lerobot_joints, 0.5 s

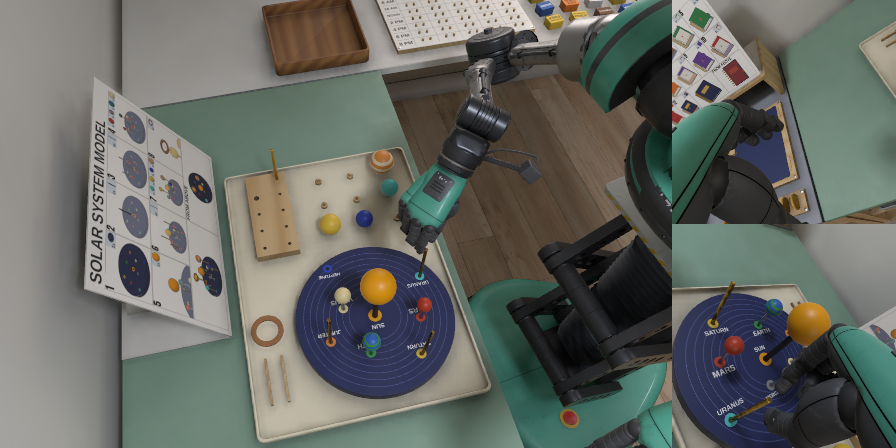R joints 31 53 -25 139 47 -78 28, 432 -133 138, 7 5 -100, 88 47 9, 6, tips 15 32 125, 15 62 126, 6 44 75, -10 40 66, -22 39 60. L joints 71 76 -25 136 81 -99 52, 404 252 320, 0 -1 -100, -100 -1 0, 96, tips 15 12 123, 21 -106 124, 4 -106 125, -12 -107 122, -28 -104 102. Torso joints 203. Base. Camera 717 257 911, -17 -52 -84, -94 34 -2
{"right_j1.pos": 30.7, "right_j2.pos": 53.1, "right_j3.pos": -24.8, "right_j4.pos": 138.8, "right_j5.pos": 46.8, "right_j6.pos": -77.7, "right_j7.pos": 27.7, "right_grip.pos": 7, "right_thumb_x.pos": 14.6, "right_thumb_y.pos": 31.6, "right_thumb_z.pos": 124.6, "right_index_x.pos": 15.4, "right_index_y.pos": 62.3, "right_index_z.pos": 125.9, "right_middle_x.pos": 6.1, "right_middle_y.pos": 43.6, "right_middle_z.pos": 74.5, "right_ring_x.pos": -9.9, "right_ring_y.pos": 40.2, "right_ring_z.pos": 65.7, "right_little_x.pos": -21.7, "right_little_y.pos": 38.9, "right_little_z.pos": 59.5, "left_j1.pos": 71.1, "left_j2.pos": 75.6, "left_j3.pos": -24.9, "left_j4.pos": 135.9, "left_j5.pos": 80.5, "left_j6.pos": -99.4, "left_j7.pos": 51.8, "left_grip.pos": 100, "left_thumb_x.pos": 15.1, "left_thumb_y.pos": 12.0, "left_thumb_z.pos": 123.1, "left_index_x.pos": 21.1, "left_index_y.pos": -105.7, "left_index_z.pos": 124.2, "left_middle_x.pos": 4.0, "left_middle_y.pos": -106.2, "left_middle_z.pos": 125.3, "left_ring_x.pos": -12.5, "left_ring_y.pos": -106.9, "left_ring_z.pos": 121.5, "left_little_x.pos": -28.1, "left_little_y.pos": -104.4, "left_little_z.pos": 102.2, "t1.pos": 203.3, "forward.pos": 0.0, "left.pos": 0.0, "turn_left.pos": 0.0}

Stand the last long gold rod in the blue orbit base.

{"right_j1.pos": 29.9, "right_j2.pos": 58.9, "right_j3.pos": -16.0, "right_j4.pos": 129.1, "right_j5.pos": 56.1, "right_j6.pos": -74.5, "right_j7.pos": 21.6, "right_grip.pos": 6, "right_thumb_x.pos": 14.7, "right_thumb_y.pos": 32.3, "right_thumb_z.pos": 124.6, "right_index_x.pos": 15.3, "right_index_y.pos": 62.7, "right_index_z.pos": 125.9, "right_middle_x.pos": 5.8, "right_middle_y.pos": 43.3, "right_middle_z.pos": 74.5, "right_ring_x.pos": -9.9, "right_ring_y.pos": 40.2, "right_ring_z.pos": 65.4, "right_little_x.pos": -21.5, "right_little_y.pos": 38.9, "right_little_z.pos": 59.6, "left_j1.pos": 71.1, "left_j2.pos": 75.6, "left_j3.pos": -24.9, "left_j4.pos": 135.9, "left_j5.pos": 80.5, "left_j6.pos": -99.4, "left_j7.pos": 51.8, "left_grip.pos": 100, "left_thumb_x.pos": 15.1, "left_thumb_y.pos": 12.0, "left_thumb_z.pos": 123.1, "left_index_x.pos": 21.1, "left_index_y.pos": -105.7, "left_index_z.pos": 124.2, "left_middle_x.pos": 4.0, "left_middle_y.pos": -106.2, "left_middle_z.pos": 125.3, "left_ring_x.pos": -12.5, "left_ring_y.pos": -106.9, "left_ring_z.pos": 121.5, "left_little_x.pos": -28.1, "left_little_y.pos": -104.4, "left_little_z.pos": 102.2, "t1.pos": 203.3, "forward.pos": 0.0, "left.pos": 0.0, "turn_left.pos": 0.0}
